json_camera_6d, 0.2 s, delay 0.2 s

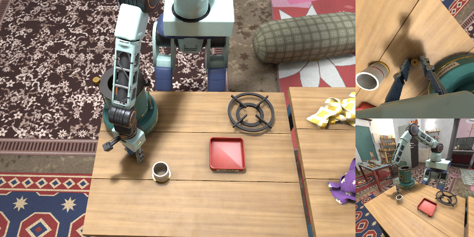R -161 134 1221, 2 51 86, -80 -51 32, 36. Base. Camera 1134, -3 -52 -86
{"arm": {"position": [-0.161, 0.134, 1.221], "rotation": [-0.602, 0.692, -0.399, -0.798, -0.509, 0.322], "gripper": 0.036}, "base": [0.000, 0.000, 0.000]}

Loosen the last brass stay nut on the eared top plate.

{"arm": {"position": [-0.162, 0.124, 1.204], "rotation": [-0.608, 0.688, -0.397, -0.794, -0.514, 0.325], "gripper": 0.036}, "base": [0.000, 0.000, 0.000]}
